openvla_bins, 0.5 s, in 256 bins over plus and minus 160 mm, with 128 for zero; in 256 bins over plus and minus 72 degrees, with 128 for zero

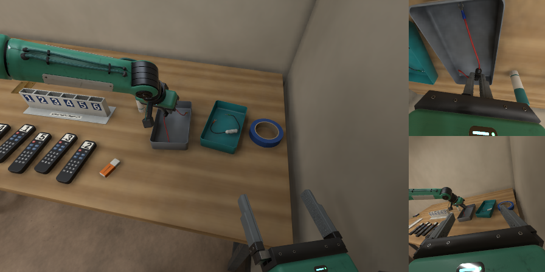R 121 108 357, -18 -71 68, 97 0 26, 110. L -127 -90 732, 11 23 97, -96 -23 16, 13. Camera 568, 3 -64 -76

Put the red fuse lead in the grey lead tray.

128 128 128 128 128 128 255 128 143 150 128 128 128 0
